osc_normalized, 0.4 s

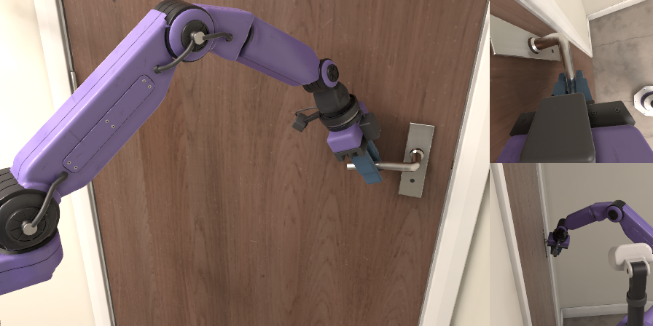R 714 64 998, 50 -16 -85, -67 -69 -27, 20. Camera 153 -578 1467, 38 79 -48, 90 -43 0

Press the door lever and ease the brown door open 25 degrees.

[0.028, -0.027, -0.104, -0.274, -0.280, 0.000, 1.00]
